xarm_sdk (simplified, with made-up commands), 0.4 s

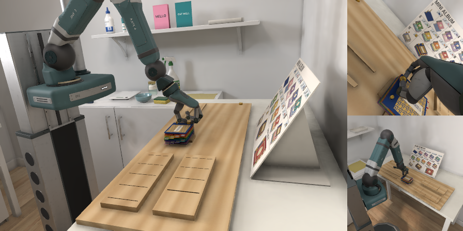R 498 176 57, -5 -2 -100, 94 35 -5, 5, tips 20 33 106, 19 60 109, 6 45 69. Base. Camera 992 -649 414, -53 79 -31, 84 53 -9
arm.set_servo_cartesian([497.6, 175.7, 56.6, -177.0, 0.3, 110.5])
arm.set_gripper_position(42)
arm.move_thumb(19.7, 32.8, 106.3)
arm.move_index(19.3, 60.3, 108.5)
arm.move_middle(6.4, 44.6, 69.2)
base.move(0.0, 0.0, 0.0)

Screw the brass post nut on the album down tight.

arm.set_servo_cartesian([497.7, 175.6, 55.5, -176.9, 0.3, 110.5])
arm.set_gripper_position(84)
arm.move_thumb(14.3, 30.1, 105.8)
arm.move_index(22.9, 64.2, 108.1)
arm.move_middle(6.4, 44.6, 68.4)
